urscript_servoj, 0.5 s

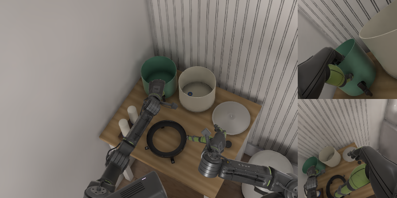R joints 101 39 -62 134 70 -102 155, 414 -64 444, 41 68 -61, 71 -66 -24, 96, tips 15 -12 123, 21 106 124, 4 106 125, -13 107 122, -28 104 102. L joints 44 12 -22 59 -11 -42 37, 739 248 104, 44 11 -89, -87 -17 -46, 5, tips 15 -34 124, 21 -57 125, 4 -52 125, -12 -51 122, -28 -57 109. Torso joints 363. Base. Camera -187 -221 1771, 44 26 -86, 36 -93 -10
servoj([1.7704, 0.6816, -1.0871, 2.3438, 1.2158, -1.7824, 2.6969]) # right
rq_move(0) # right
set_thumb([0.015, -0.012, 0.123]) # right
set_index([0.021, 0.106, 0.124]) # right
set_middle([0.004, 0.106, 0.125]) # right
set_ring([-0.013, 0.107, 0.122]) # right
set_little([-0.028, 0.104, 0.102]) # right
servoj([0.7615, 0.2044, -0.3775, 1.0373, -0.1915, -0.7264, 0.6449]) # left
rq_move(241) # left
set_thumb([0.015, -0.034, 0.124]) # left
set_index([0.021, -0.057, 0.125]) # left
set_middle([0.004, -0.052, 0.125]) # left
set_ring([-0.012, -0.051, 0.122]) # left
set_little([-0.028, -0.057, 0.109]) # left
set_torso([0.363])
set_base([0.000, 0.000, 0.0000])

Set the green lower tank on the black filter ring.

servoj([1.7715, 0.6821, -1.0858, 2.3461, 1.2176, -1.7837, 2.6988]) # right
servoj([0.7689, 0.2172, -0.3739, 1.1097, -0.1576, -0.7958, 0.6113]) # left
rq_move(255) # left
set_thumb([0.017, -0.060, 0.114]) # left
set_index([0.021, -0.047, 0.121]) # left
set_middle([0.004, -0.049, 0.122]) # left
set_ring([-0.012, -0.052, 0.122]) # left
set_little([-0.027, -0.057, 0.109]) # left
